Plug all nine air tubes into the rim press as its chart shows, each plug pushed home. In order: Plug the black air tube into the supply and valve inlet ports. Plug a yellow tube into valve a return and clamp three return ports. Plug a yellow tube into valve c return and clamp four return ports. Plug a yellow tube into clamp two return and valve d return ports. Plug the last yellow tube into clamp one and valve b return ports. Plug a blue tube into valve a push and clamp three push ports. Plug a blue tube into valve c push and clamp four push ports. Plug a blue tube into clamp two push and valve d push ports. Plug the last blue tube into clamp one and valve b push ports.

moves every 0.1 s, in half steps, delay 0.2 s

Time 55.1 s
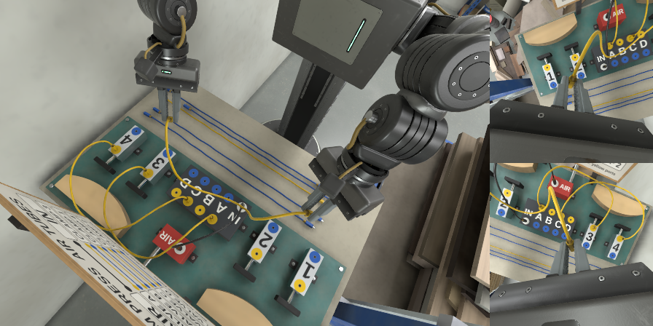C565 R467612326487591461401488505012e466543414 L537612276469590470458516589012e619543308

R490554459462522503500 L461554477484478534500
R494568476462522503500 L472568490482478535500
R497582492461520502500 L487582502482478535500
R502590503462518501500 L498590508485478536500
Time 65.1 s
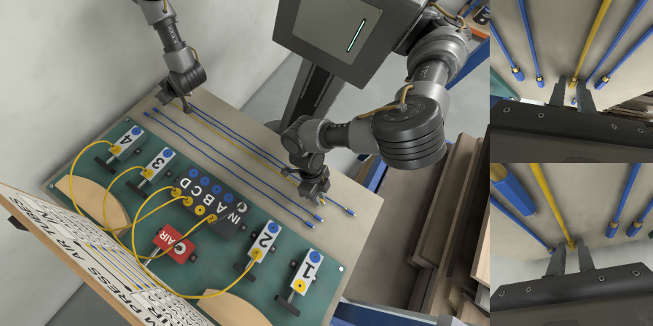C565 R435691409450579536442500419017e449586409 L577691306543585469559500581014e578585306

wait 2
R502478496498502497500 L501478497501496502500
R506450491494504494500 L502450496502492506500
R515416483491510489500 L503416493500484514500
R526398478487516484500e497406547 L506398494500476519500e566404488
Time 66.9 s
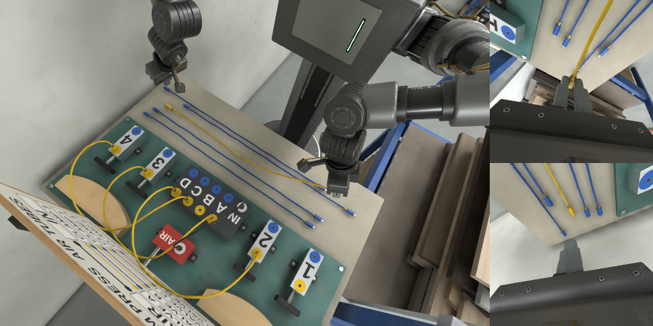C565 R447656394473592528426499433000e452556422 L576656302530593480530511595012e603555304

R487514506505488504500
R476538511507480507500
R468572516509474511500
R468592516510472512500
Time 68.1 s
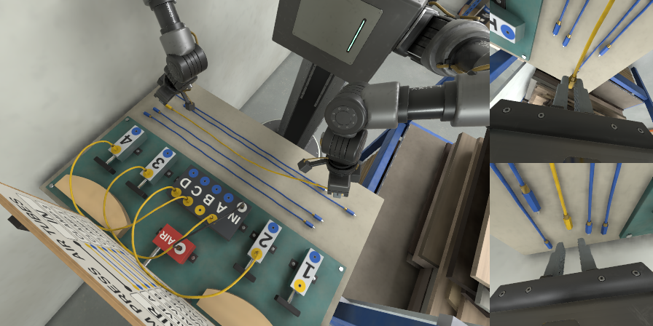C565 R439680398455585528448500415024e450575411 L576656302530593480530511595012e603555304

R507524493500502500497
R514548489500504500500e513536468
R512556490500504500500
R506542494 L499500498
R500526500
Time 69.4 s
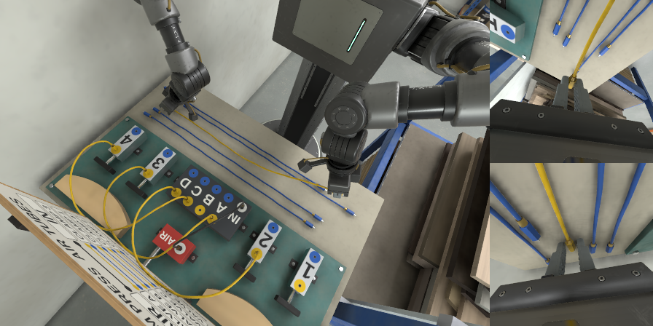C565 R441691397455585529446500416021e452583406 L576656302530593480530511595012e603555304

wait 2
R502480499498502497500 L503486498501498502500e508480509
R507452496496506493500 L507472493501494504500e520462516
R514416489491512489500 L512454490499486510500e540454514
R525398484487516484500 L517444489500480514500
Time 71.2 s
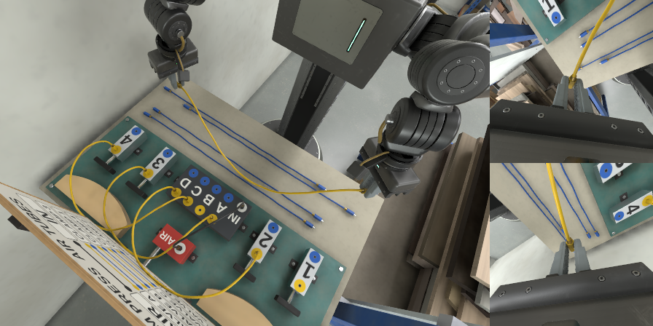C565 R462637375489599511419498441012e457545425 L579626293511598483485518597012e630538310

R533432407474526489500 L465460454484470520500
R527448394473526491500 L456472440483470521500
R520466387470526494500 L448482431481472522500
R516478382468526495500 L448488427480472525500
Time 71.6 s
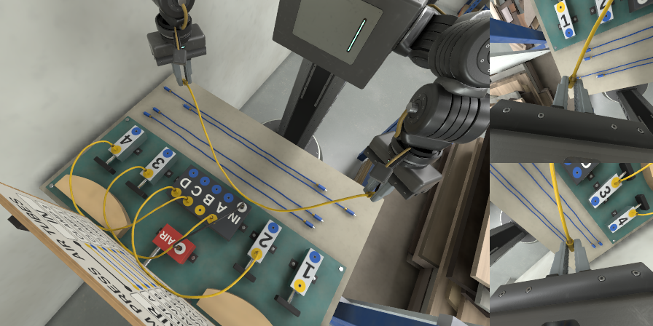C565 R471618359498600494409496458012e463538425 L574615287501597476462522590012e632536313

R516490385468526495500 L448490427480472525500
R513494389466526496500 L449492428479472526500
R512498390465524497500 L450496430476474525500
R510500394466522498500 L451502432476476525500
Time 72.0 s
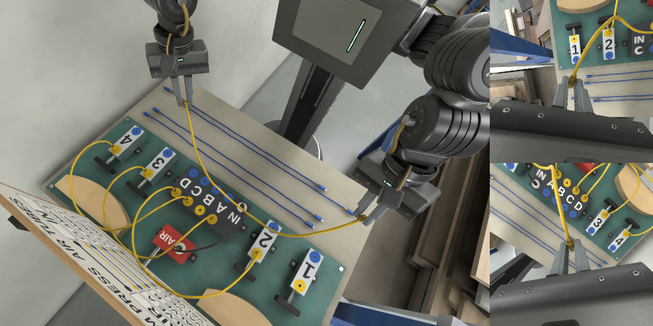C565 R475612337499597475403493476012e466541417 L564613273493593464442525578012e628538311

R512508397466522498500 L453506435477476527500
R512516404466522498500 L458514439477476527500
R513530417464522500500 L465528449477476527500
R511542433464520500500 L469540460477478527500
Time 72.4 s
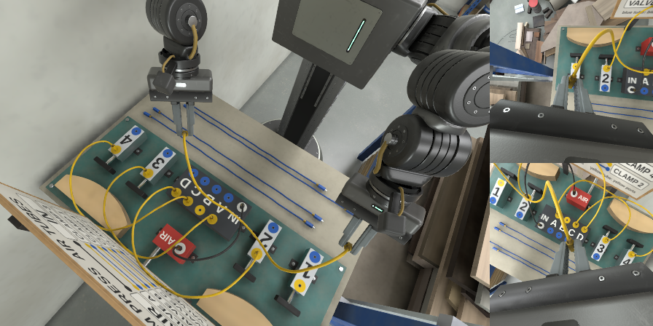C565 R477612317495589455401491493012e467546409 L554612260485585449426524562012e623542308

R510558453464518500500 L479556475477478527500
R509570470463518498500 L489568486478478529500
R510582489463518498500 L498582497478478529500
R511590502463518498500 L503590505478480529500
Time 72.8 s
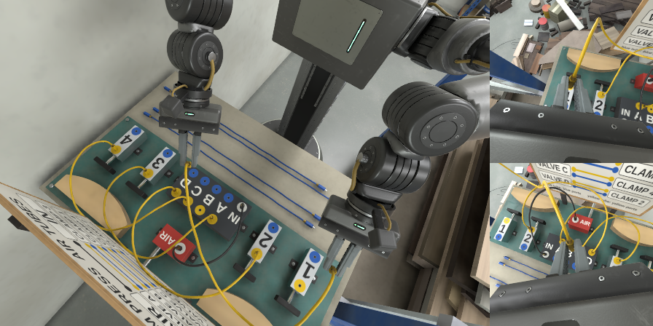C565 R479620303488577437401492509012e465556403 L548619252480573435413518547012e619549304

R512600511466516499500 L508598512477480527500
R511604514468514499500 L510604515480482525500
R511610517478508500500e481590489 L511610517488488518500
R511612517488504500500 L511612517494494509500e474602474
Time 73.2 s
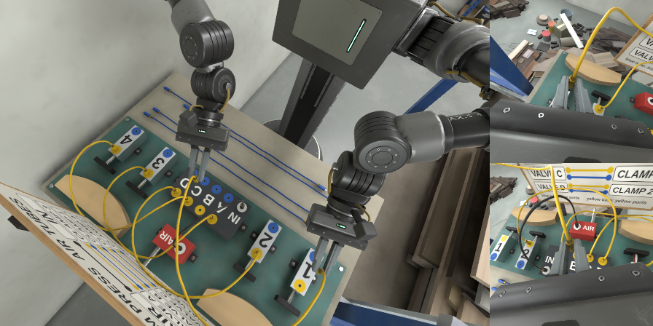C565 R481634301482562424402496521012e459570402 L549634252477561424406507534012e615561298

R511604517 L513602516
R513590516 L513590516
R508566512500500500500 L508566512498500501500
R505548511 L505550511e494546494
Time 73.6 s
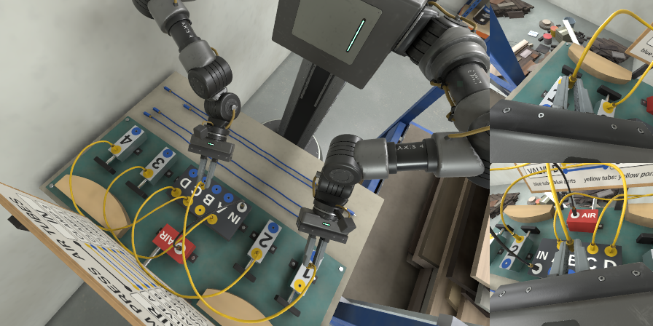C565 R483657305477552418403500526011e456587400 L551657255478553418403500526012e609579294

R502526506 L502526506e505528497
Le508514497
hold
hold
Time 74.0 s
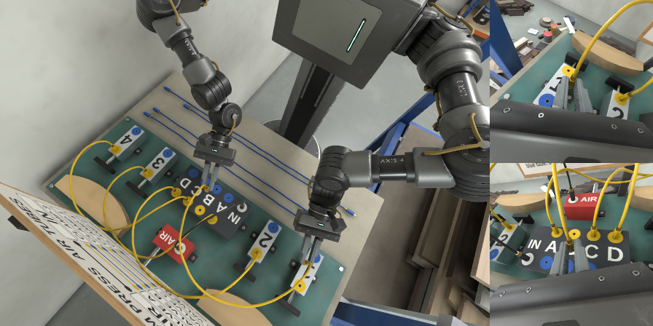C565 R484668307477552418404500526011e456595399 L552668257478552417403500526012e607588293

hold
hold
hold
hold
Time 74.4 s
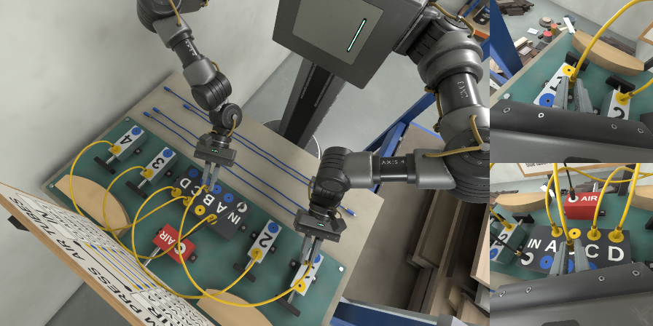C565 R485668307477552418404500526011e456595399 L552668257477552418403500526012e608588293

hold
hold
hold
R499500496 L499500496
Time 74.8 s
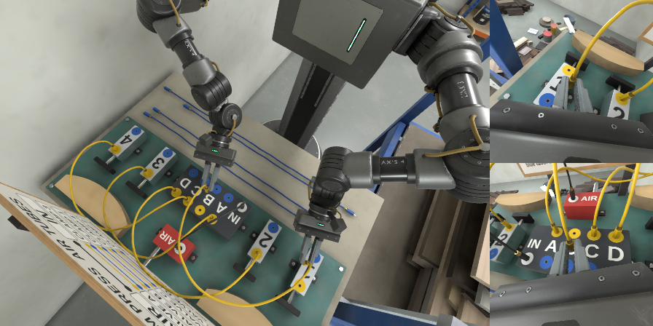C565 R485668307477552418403500526011e456594399 L552668257477552418403500526012e608588293

R490504473 L496504472e526516493
R482508450 L491508446e542522492
R477512439 L491512434e542528487
R481514445 L492512441e532522491
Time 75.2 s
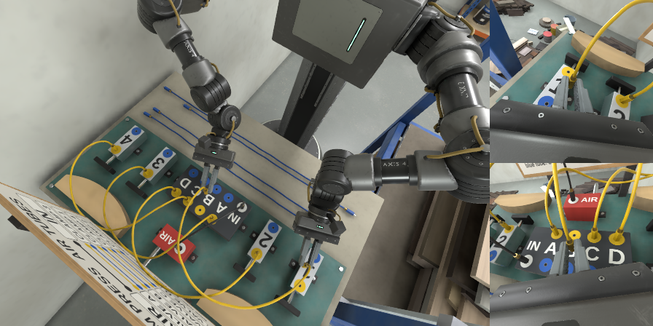C565 R483668304477552418404500526011e456595398 L551668254478552417403500526012e609589292

R487512465 L494510461500502500500e523518495
R491508482 L496506479
R496506493 L497504492
R499506498 L501506497
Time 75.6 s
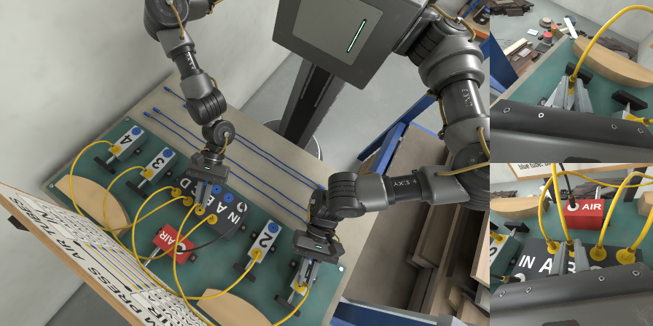C565 R480671294477553418404500526011e460598395 L550671244478552418403500526012e615593291

R500512500 L500512500
R500518500502500499500 L500518500502500499500
R501524502 L499522503
R499530503503500498500 L501526502503500498500
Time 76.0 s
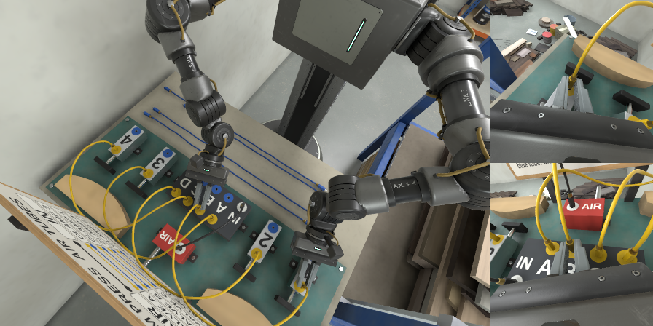C565 R479673294477552418403500526011e460599394 L550673243477552418404500526012e616594290

R501540502506500498500 L501534502506500498500
R501548502511498498500 L501542502509500496500
R501558502 L501552502
R501566502512498497500 L501556502513500494500e501528497
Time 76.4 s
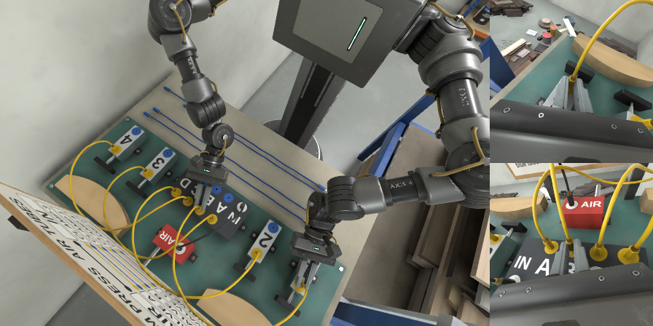C565 R479674294477551417404500527010e461601394 L550674243477551417403499526012e615596290

R501566502515498497500 L501552502
R500552500 L501548502513502494500
R499526498512498497500 L501524502509502496500e513508498
R499498498506498498500e498476501 L502500499505502497500
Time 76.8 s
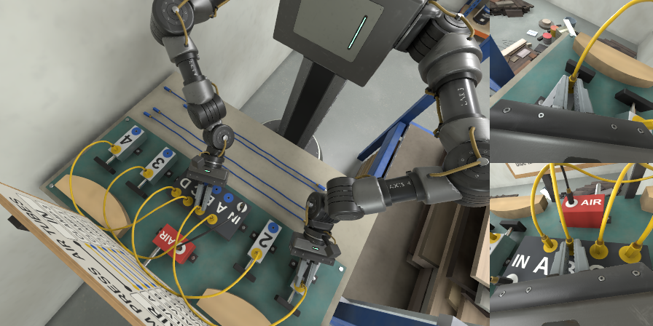C565 R480675294477550417404500527011e461603393 L550675243478550417403499525012e615599290

R499492498e497480502 L500494500
Re502486499
R499492498500500500500 L501492502
hold
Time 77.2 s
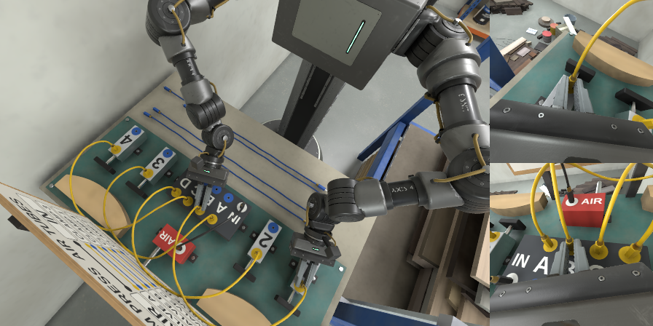C565 R480675294478553418403500526011e461601394 L550675243478552418404500526012e617599290

hold
L501492502
R500492500498500501513 L501494502497500499512
hold
hold
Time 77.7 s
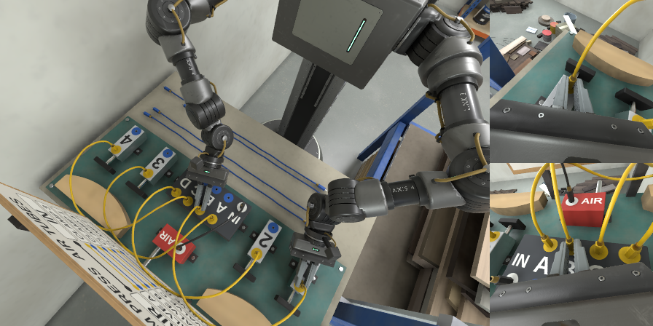C565 R480675294478553418403500526011e461600394 L550675243478553418404500526012e617598290

hold
hold
hold
L500502500
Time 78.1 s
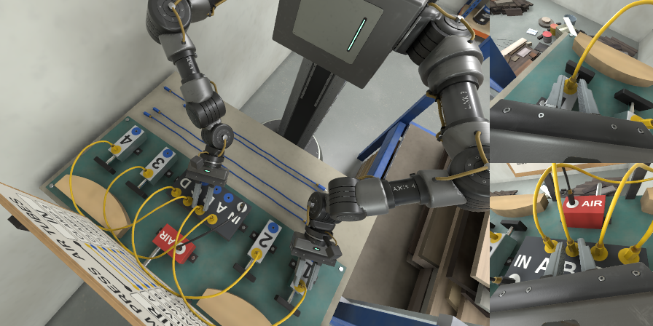C565 R480674294478552418403500526024e461600394 L550674243478552418404500526024e617598290

R500500500
hold
hold
hold
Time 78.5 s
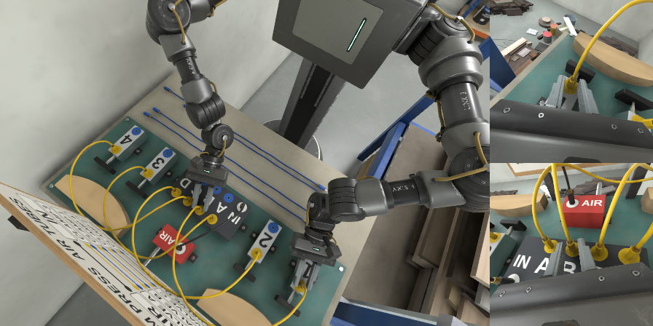C565 R480674294478552418403500526024e461600394 L550674243478552418404501526024e617598290

R503492515503498501500 L504492514501502497500
R505484530507496503500 L507482529505508492500
R505478537516492506500 L508478535506516484500
R502484537524486508500 L508482531510522475500
R497486533528484510500 L509488525511526469500
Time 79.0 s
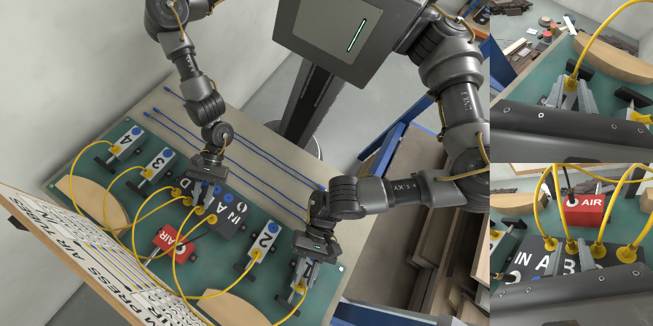C565 R480673296479554418403499525024e459598395 L550673245477553419404502528024e618597290

R493490533530484509500 L507490522511526469500
R490490535530484509500 L508492523511528469500
R486490540530482509500 L507492526511528469500
R483492544528482510500 L509490528511526469500
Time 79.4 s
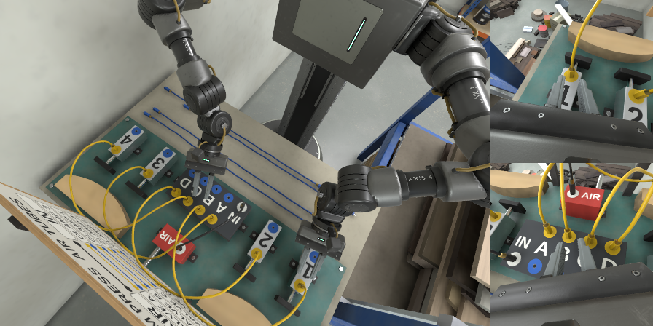C565 R480670303482566427402490514024e458589396 L552670251475562426412517544024e621590290

R478492547528482510500 L507492526510526467500
R473494551528484510500 L509494525511526466500
R468496554530484509500 L510496527513528468500
R465498561531484511500 L511496528511528469500
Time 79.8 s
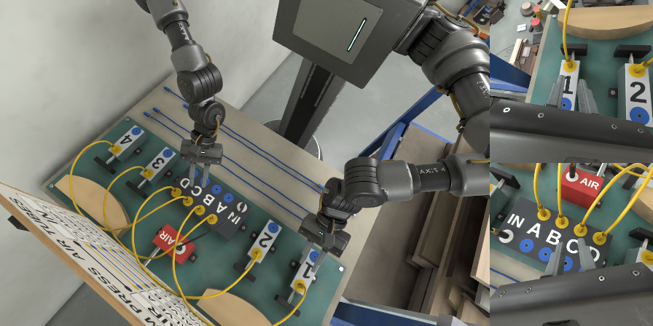C565 R477668311486577438402482500024e458581399 L554668256477572435426530560024e621584291

R462498563528484510500e488480522 L511496528511526469500
R458498568528484510500e484484527 L512498530511526469500
R453500571528484510500 L512500530511526469500
R448500574530482509500 L511500531511526469500
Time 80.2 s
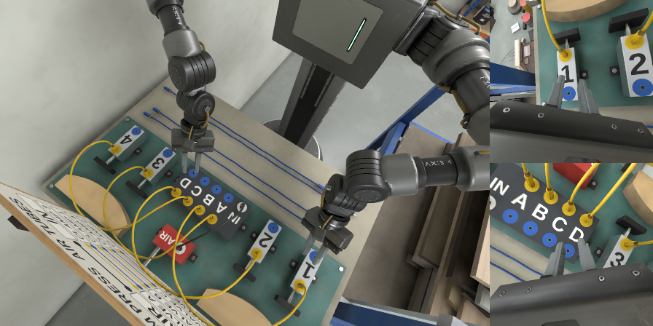C565 R471668322486587453404477485024e456575403 L556668261482581444446539574024e620580292

R448502577530482509500e479494530 L514502532511526469500
R444504579530484509500e477498531 L515504531511526469500
R441506581528484510500 L514506532513528468500
R437508584529484512500 L514508532513528468500
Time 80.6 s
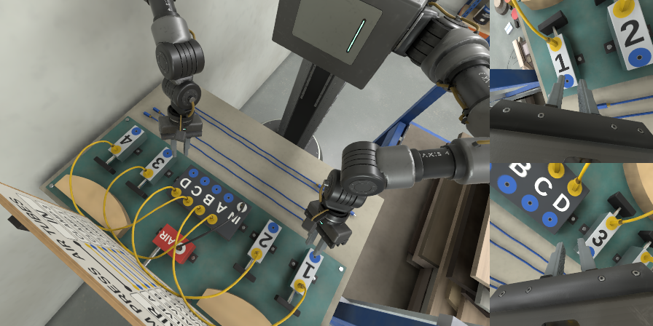C565 R461668336485594468408475470024e453572409 L558668267490587452468543585024e617576293

R436510585529482512500e481504529 L514508532511528469500
R436510585531482511500e480510528 L515510531511526469500
R435510583530484509500 L514510529511526469500
R436512582528484510500e484510523 L513512527510526467500
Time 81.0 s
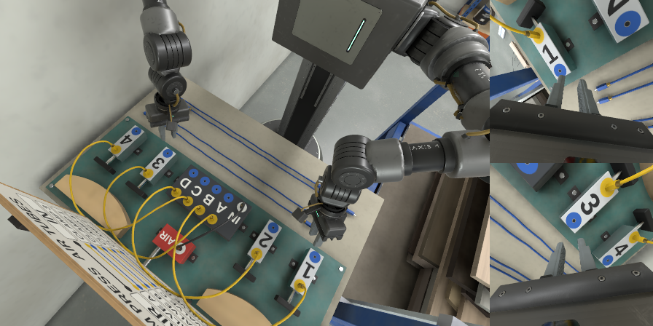C565 R450669352481597485414476455024e449571414 L561669273501592460494540591024e611574294

R438516581528484510500e484516520 L513514527511528469500
R442516576528484510500 L513516527511526469500
R443516573529484512500 L512516526511526469500
R447516565529482512500 L511520521510526467500
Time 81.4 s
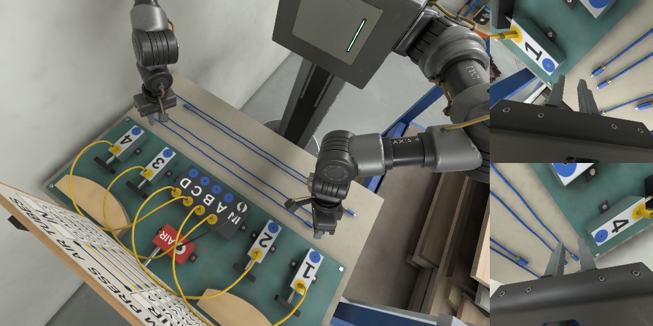C565 R438672368476597501421481441024e445574420 L564671278514593465518533593024e604574296

R452520558528482510500 L510520520511526469500e447504520
R459520551530484509500 L509520518511526469500e438498529
R466522543528484510500 L507520515511526469500e439498530
R476520530525486510500 L504520509510524472500e444510527
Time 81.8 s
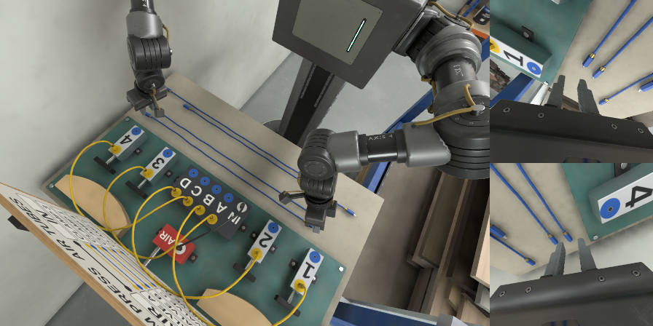C565 R427675381468593516430488430024e445576420 L566675283527591468540520589024e594575300

R484518520523488509500 L503518505508522476500
R493512507517490508500 L502514503505516482500
R498510504513492506500 L504510502506512487500
L501506502503506493500
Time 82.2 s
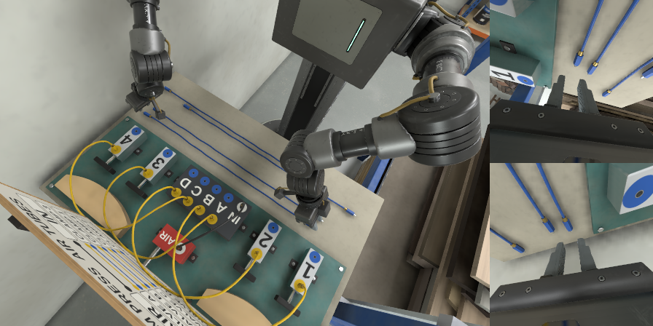C565 R422679388461588528437497422024e447579414 L567679285539587468556505582024e583577305

R501502502
L500500500
hold
hold
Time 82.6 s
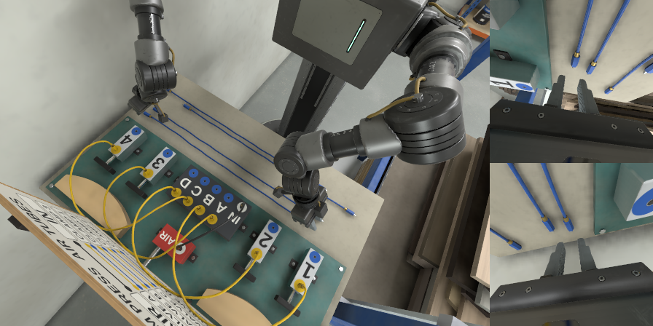C565 R421680388458585532440500420024e449581411 L567680285542585468561500579024e580579306

hold
R500500500
R496500498 L498500497 B498500500
R493500493 L493500493 B496500500
R492500488 L491500489 B493500500
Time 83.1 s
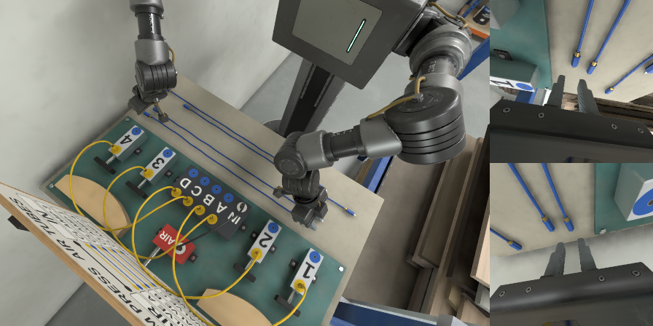C565 R422680388458585532440500420024e449581411 L567680285542585468561500579024e581578306

R489498483 L487498484 B490500500
R487498480 L487500480 B487500500
R483498478 L485498477 B486500500
R482500476 L482500476 B485500499
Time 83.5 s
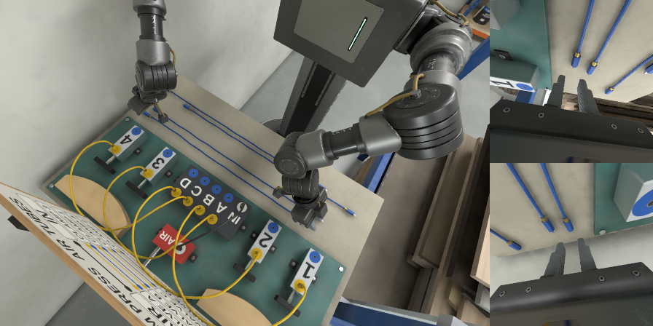C565 R421680388458585532440500420024e451582411 L567680285542585468561500579024e581579309

R481500474 L481500474 B485500499
R482500476 L480500477 B486500499
R485500477 L485498477 B488500500
R487500480 L487500480 B489500500
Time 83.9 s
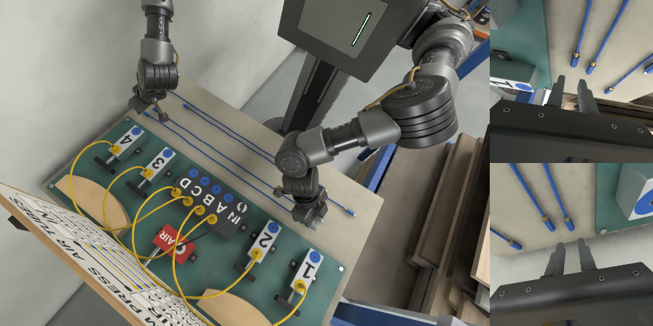C565 R422680389458585532440500420024e457584413 L567680285542585468561500579024e583581315

R490500485 L490500485 B492500501
R493498490 L492500491 B494500500
L497500495
hold
